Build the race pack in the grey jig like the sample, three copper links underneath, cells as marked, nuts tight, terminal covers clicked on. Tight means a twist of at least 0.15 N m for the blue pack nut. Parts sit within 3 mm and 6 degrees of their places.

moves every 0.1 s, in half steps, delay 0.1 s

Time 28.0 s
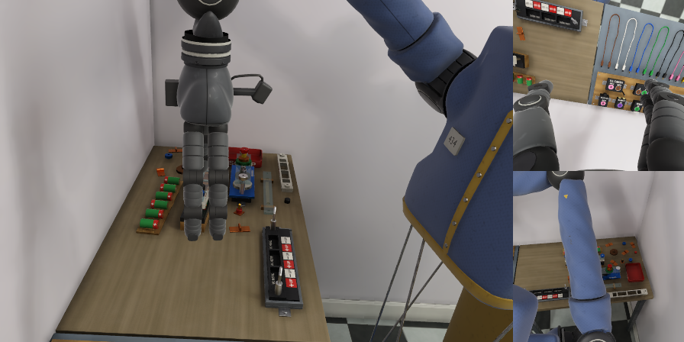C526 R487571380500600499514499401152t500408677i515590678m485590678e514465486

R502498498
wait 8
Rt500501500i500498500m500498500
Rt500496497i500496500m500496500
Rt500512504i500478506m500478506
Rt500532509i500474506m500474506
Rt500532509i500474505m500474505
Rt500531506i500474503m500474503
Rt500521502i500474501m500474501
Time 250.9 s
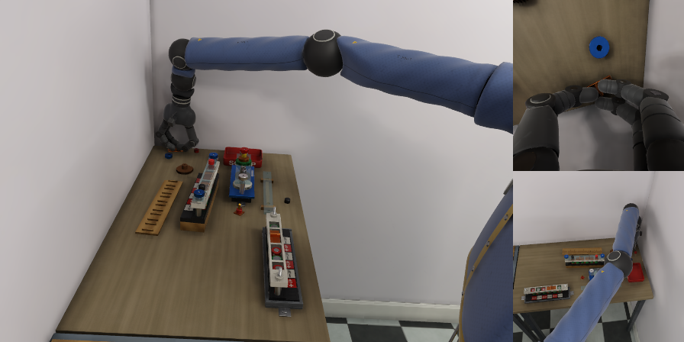C526 R441648588487598515405484526000t500488658i515508660m485506659e551547529

R504436496e490470486
R510410488e500452494
R514396476e512444504
R525402456t500502499i500497498
R535416439
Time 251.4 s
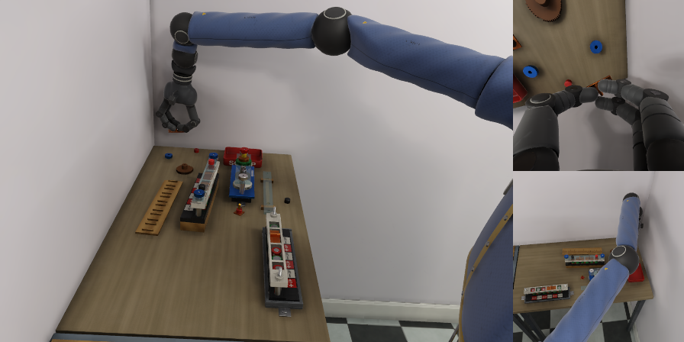C526 R443625583487598515405483526000t500488658i515508660m485506659e558530535

R541440423500498498500t500503499i500496498m500499500
R545462409500494498500m500499499e551460535
R550478399498486500500t500504498i500495497e553454533
R554488395498478500500m500499499e552458529
R556494393498472498500t500505498i500494497m500498500
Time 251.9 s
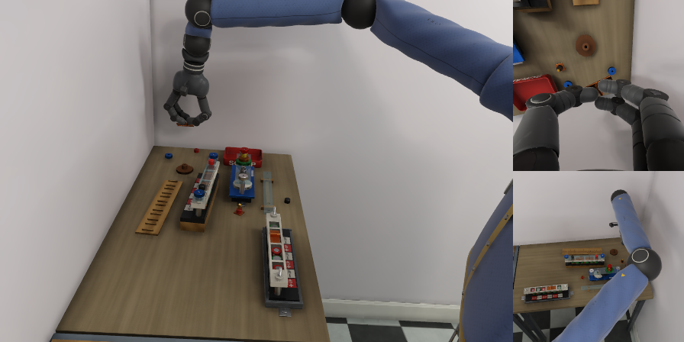C526 R456615558485598515403482516000t500488659i515508660m485505658e576515546

R556496391498466500500
R558496389498462500500m500499500
R558494389500460500500t500505497i500493496m500499499e540486521
R556494389502458502500
R556496387502456502500
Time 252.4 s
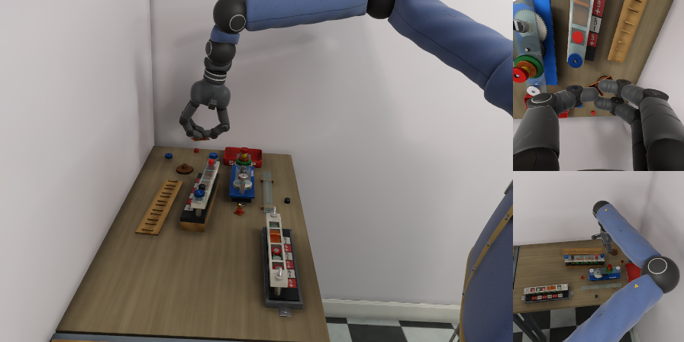C526 R469614532479597511403481485000t500489659i515509661m485504658e588511552

R558496389502454502500e528496514
R556494389502454502500e524490510
R556494387502456502500e518490506
R556496387504456504500e512494504
R556496387504456504500e506494500
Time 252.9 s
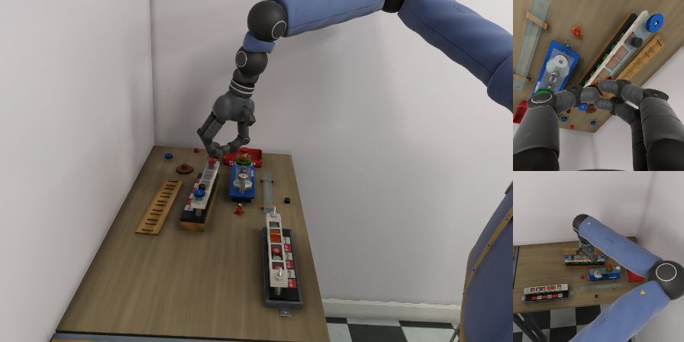C526 R486613498471596505421479442000t500489659i515509661m485503658e596506555

R556496389504460504500e498494496
R556496387506462504500e490492492
R556494387506464504500e484490488
R556494387504470504500t500504497e476486480
R556494389504476502500t500505497m500499500e466482471
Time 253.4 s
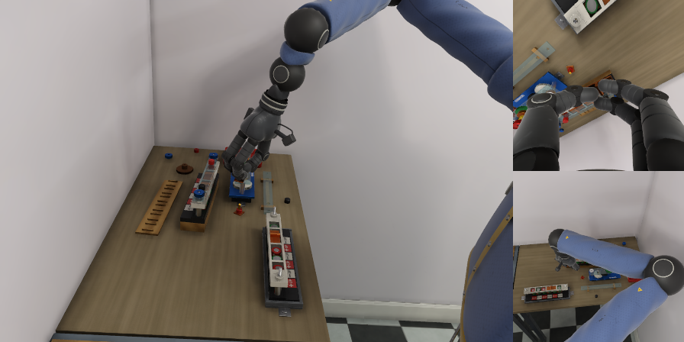C526 R501612468466594500446480418000t500489659i515509661m485503658e592501550

R556496389502484500500e457482463
R556502389500492500500e447482453
R554514393e435488445
R550534401t500504498e425502441
R539554423i500494497e429524451
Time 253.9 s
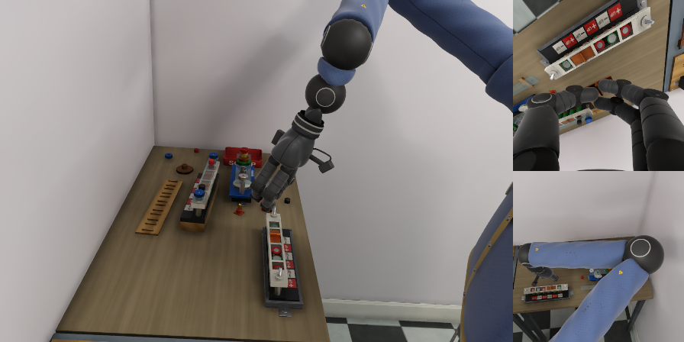C526 R516616439465594499452481414000t500489659i515509661m485503659e574495535

R525572450t500502499i500495498m500501501e440546471
R512568476e458552489
R506548490i500495497m500501500
R502524496t500503498i500495497
R502508498
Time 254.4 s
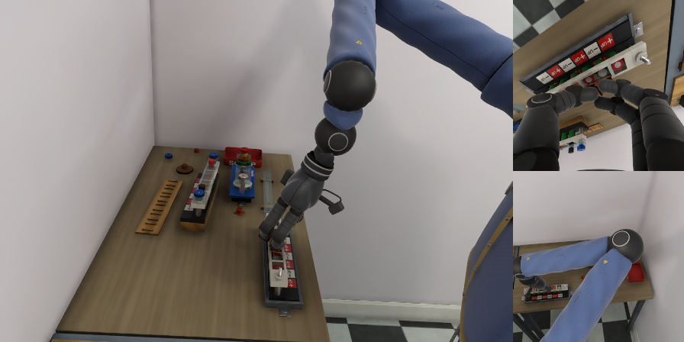C526 R519631432465594499452481414000t500488660i515508661m485504659e562505529

hold
hold
hold
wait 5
R498498498
hold
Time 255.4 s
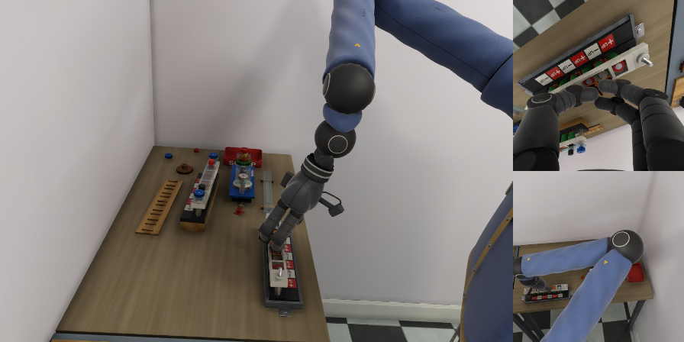C526 R519631432465594498452481414000t500488660i515508661m485504659e562505529

hold
R500498498
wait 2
R504500494502496506500
R508502492504492512500
R508504494504494516500
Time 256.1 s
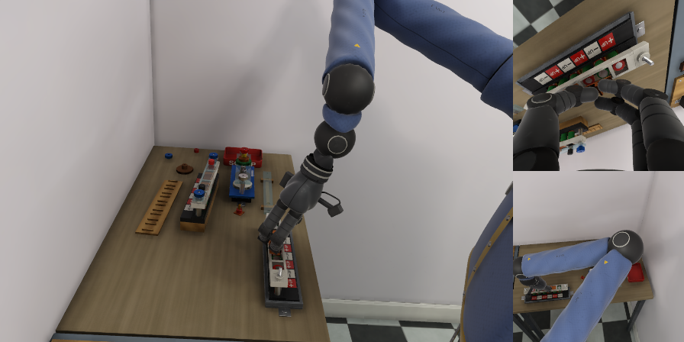C526 R519631432464593498454481414000t500488660i515508661m485504659e562505529

R506504496502498516500
R504506498500500510500
R502504498
R502504498500500502500
hold
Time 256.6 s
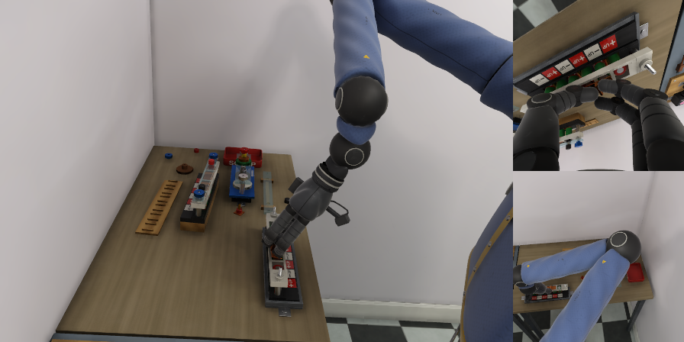C526 R520633432454589499458477412000t500488660i515508661m485504659e560508528

R504500498500500498500
R506498496500500496500
R504498496500500492500
R500498498500500488500
R498500498500500486500
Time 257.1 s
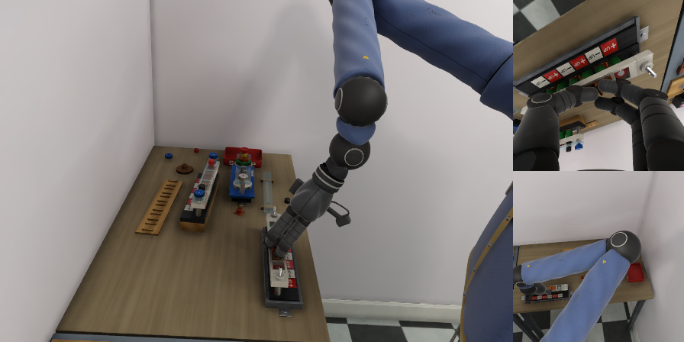C526 R521634432458591498457479412000t500488660i515508661m485504659e561508529

R498500498500500488500e506496504
R500498498500500492500
R500500498500500494500
hold
R500500498500500498500
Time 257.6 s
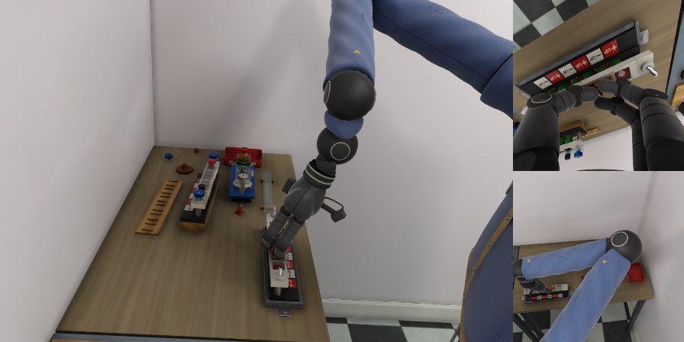C526 R521634432466594498456482412000t500488659i515508661m485504659e561507529

R500502498
hold
R500498498
hold
hold
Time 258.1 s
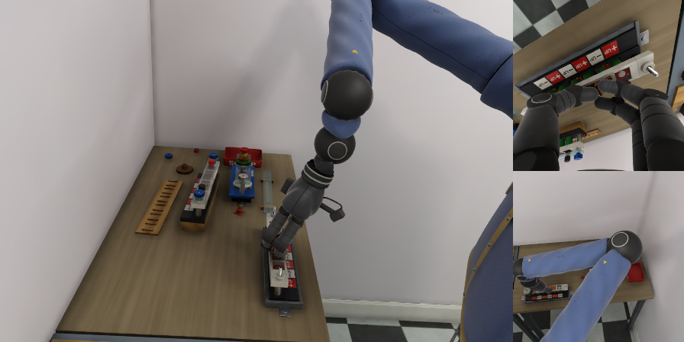C526 R521634432467594498455482412000t500488660i515508661m485504659e561507529

R502498496
hold
hold
R500498498502498500500
R500496498502494500500
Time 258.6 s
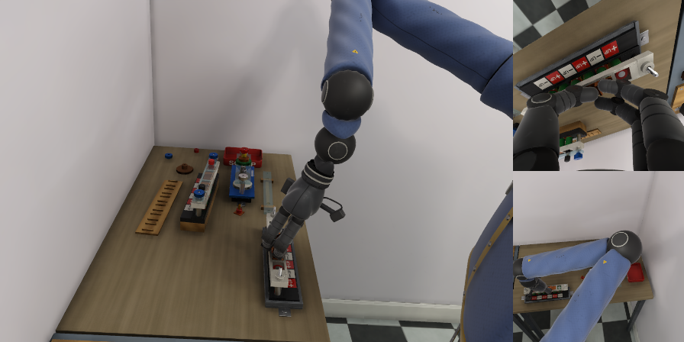C526 R521634432467594498456483412000t500488660i515508661m485504659e561507529

R500496496502492500500
R502498498i500496498
R502500498500498498500
hold
R500500496
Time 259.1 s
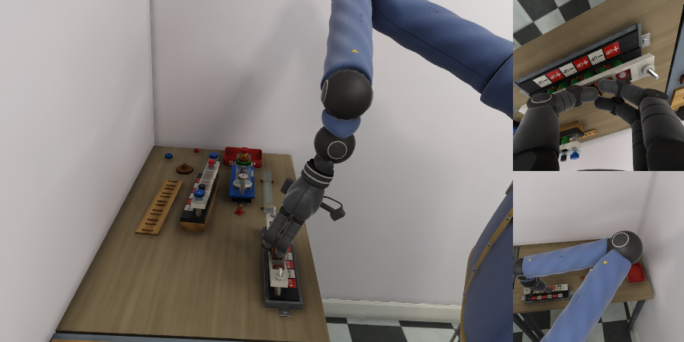C526 R521634432468595498459484410000t500488659i515508661m485504659e561507530

hold
R500500496
hold
hold
R500498498t500505497i500495498m500499500
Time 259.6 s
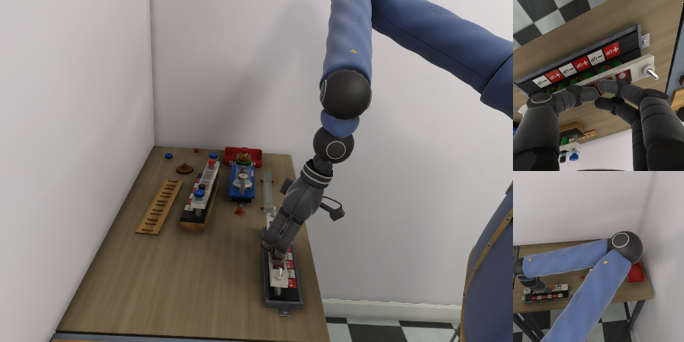C526 R521635432468595497459484410000t500488660i515508660m485504659e561508530

hold
hold
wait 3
Rt500502499i500497499
Rt500499500i500499500
Rt500498500i500502500m500502500
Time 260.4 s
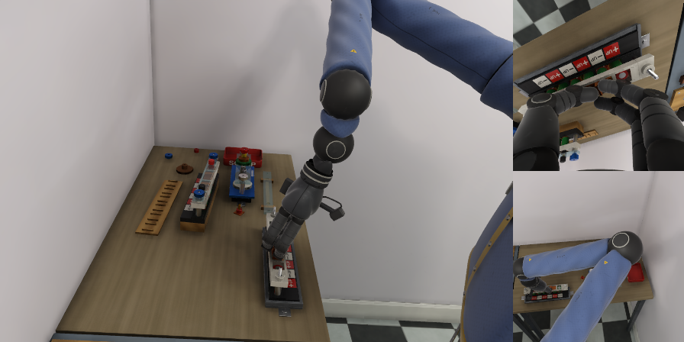C526 R521635432468595497459484410000t500488660i515508661m485504659e561508530

Rt500497500i500503500m500503500
Rt500496500i500505500m500505500
Rt500493499i500509500m500511500
Rt500495499i500510500m500511501
Ri500507500
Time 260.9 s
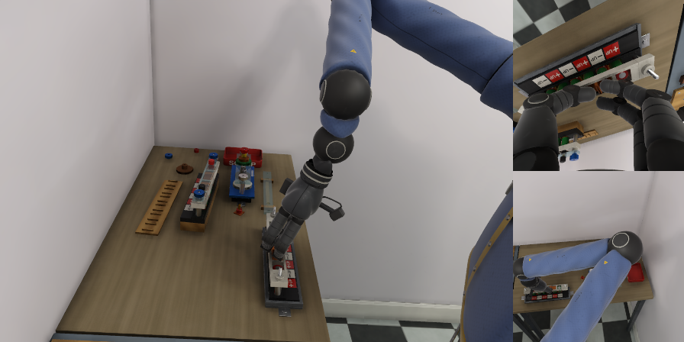C526 R521635432468595498459484410009t500482659i515515660m485511659e561508530

Ri500502500
hold
Rm500501500
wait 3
R502482498t500495500i500505500m500506500
R500464500
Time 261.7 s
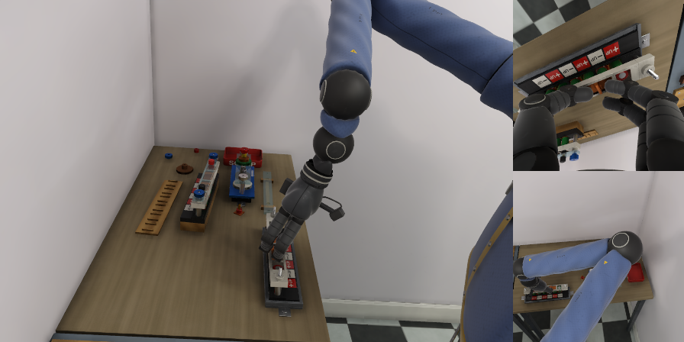C526 R521635432468595498459484410015t500480659i515518660m485518660e561508530

R494446514
R485436534
R473442568e579480559
R462460593e591498575
R454476609502492498500e589516575
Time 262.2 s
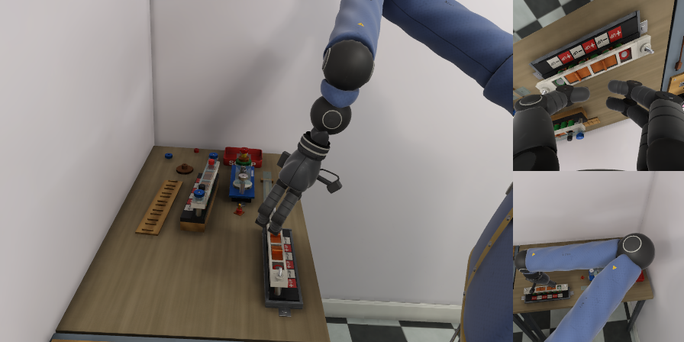C526 R516620443467595498459484410026t500475659i515523660m485523660e579500542

R452488613506484496500e577522563
R452496613510474492500e561520549
R450496613514464490500e547514535
R450494613514456488500e536506523
R452494613514452486500e522500512
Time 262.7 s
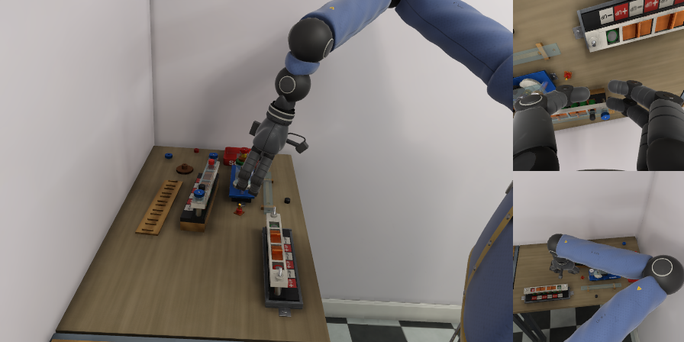C526 R503618476475597498482493402026t500475659i515523660m485524660e595504554

R452494613514450486500e508494502
R450494613512448486500e494492494
R450494613510448486500e484488486
R450496615510448486500
R450496613508450486500
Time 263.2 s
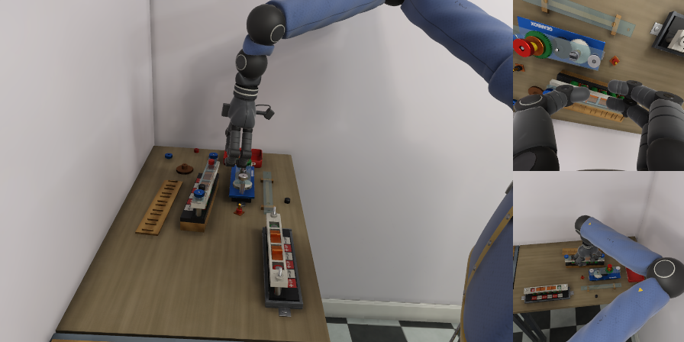C526 R491617505488599498525501403026t500475659i515523660m485524660e595501553

R450494613506456488500
R452496615506464490500e453496467
R452500613506470494500e449500465
R454514605504484496500e450520475
R458532595e452538483
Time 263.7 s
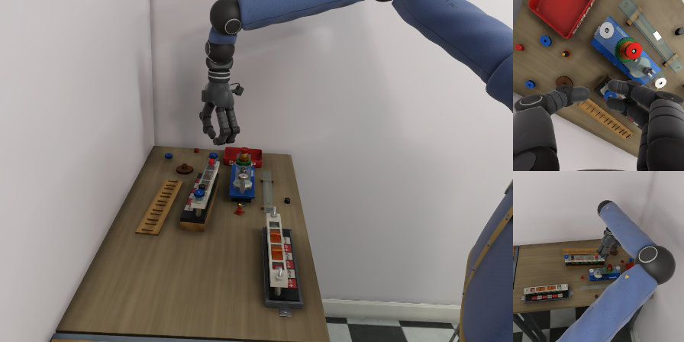C526 R476617541500600499562499421026t500475659i515523660m485524660e581501544

R469554574e460554493
R479566550504500502500e472574510
R490558522e482566514
R498540504
R500516496
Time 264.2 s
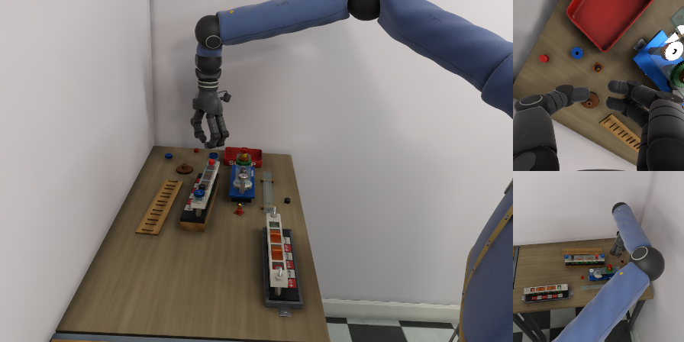C526 R470632557500600499562499422026t500475659i515523660m485524660e575514545

R500502494
hold
hold
hold
hold
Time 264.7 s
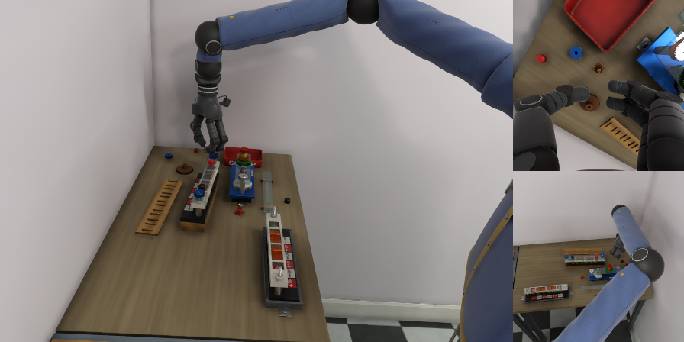C526 R470634557500600500562500422026t500475659i515523660m485524660e575515545

hold
R506506502
R512516506500504500500
R518528510500508500500
R518536512500508500500
R512542506500508500500
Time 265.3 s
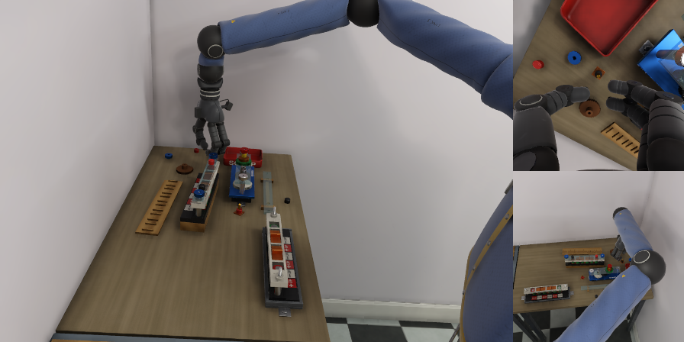C526 R473639559500600500559500419026t500475659i515523660m485524660e577519548

R506542500
R502532498502502500500
R500520498
R502510496
hold
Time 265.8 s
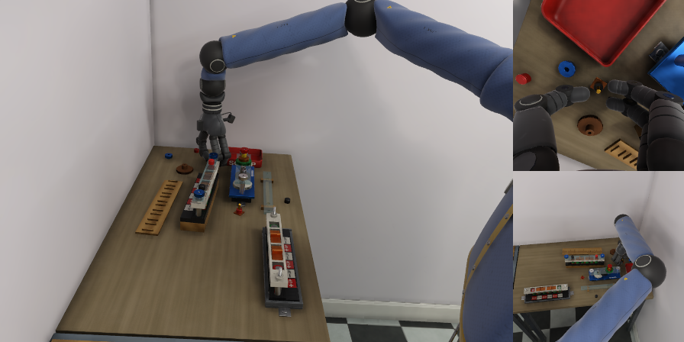C526 R474649560500600500557500418026t500475659i515523660m485524660e576524549

hold
hold
R500496498
hold
R500496498
R500494498
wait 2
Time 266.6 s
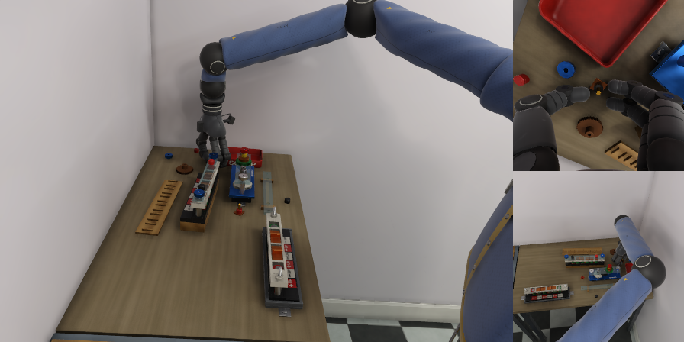C526 R474649560500600500557500418026t500475659i515523660m485524660e576524549

hold
Rt500506500i500495500m500495500
hold
Rt500505500i500495500m500495500
Rt500503500i500495500m500495500
Rt500502500i500495500m500495500
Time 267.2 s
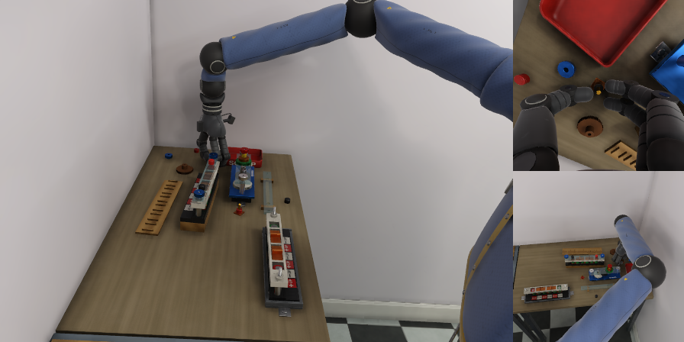C526 R473649560500600500557500418014t500481659i515518660m485518660e576524549

Rt500503500i500495500m500495500
Rt500504500i500495500m500495500
Rt500504500i500495500m500495500
Rt500499500i500499500m500495500
Rm500495500
